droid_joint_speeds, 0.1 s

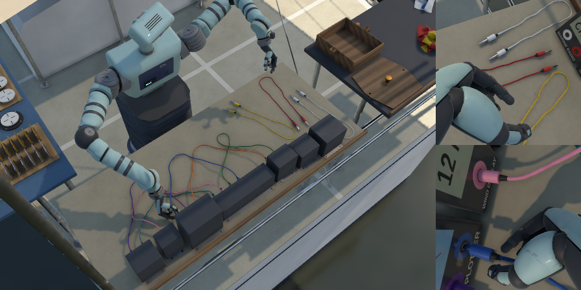R joints 99 68 -105 84 -111 40 -19, 696 -293 41, 70 55 -45, 0 -64 -77, 10, tips 13 23 104, 13 56 105, 5 37 62. L joints 116 131 -95 124 -97 71 -76, 437 419 220, 56 -66 -50, -18 -68 71, 18, tips 13 -18 104, 13 -61 105, 5 -36 63. Torso joints 170. Base. Camera 1371 -521 1628, -45 30 -84, 60 80 -3

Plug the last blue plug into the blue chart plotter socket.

[0.00, 0.00, 0.00, 0.00, 0.00, 0.00, 0.00, 0.96, 0.000, 0.010, 0.000, 0.000, -0.015, 0.000, 0.000, 0.000, 0.000, 0.00, 0.00, 0.00, 0.00, 0.00, 0.00, 0.00, 0.78, 0.000, 0.000, 0.000, 0.000, 0.000, 0.000, 0.000, 0.000, 0.000, 0.000, 0.000, 0.000, 0.00]
